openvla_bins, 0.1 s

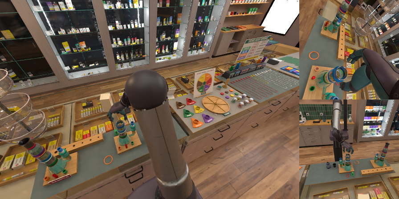R -194 123 746, 0 74 67, -100 2 -2, 65, tips 15 7 125, 24 87 125, 6 86 126, -10 40 66, -21 40 59. Base. Camera 866, 0 -75 -66

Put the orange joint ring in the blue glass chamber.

128 128 128 128 128 128 173 128 128 128 128 128 128 128 128 128 128 128 128 128 127 129 128 128 128
